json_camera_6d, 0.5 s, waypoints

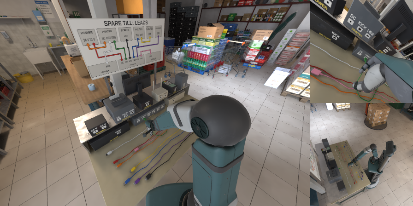R -38 207 745, -1 77 63, -41 -58 70, 18, tips 15 23 125, 16 70 126, 6 43 74. Base. Head -3 39. Camera 770, 0 -77 -63
{"arm": {"position": [-0.038, 0.207, 0.745], "rotation": [-0.910, 0.256, -0.325, -0.414, -0.579, 0.702], "gripper": 0.018, "thumb": [0.015, 0.023, 0.125], "index": [0.016, 0.070, 0.126], "middle": [0.006, 0.043, 0.074]}, "base": [0.000, 0.000, 0.000], "head": [-0.053, 0.687]}

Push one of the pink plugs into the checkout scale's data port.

{"arm": {"position": [-0.152, 0.260, 0.723], "rotation": [-0.763, 0.409, -0.501, -0.647, -0.486, 0.588], "gripper": 0.019, "thumb": [0.015, 0.023, 0.125], "index": [0.016, 0.070, 0.125], "middle": [0.006, 0.043, 0.074]}, "base": [0.000, 0.000, -0.001], "head": [-0.054, 0.687]}
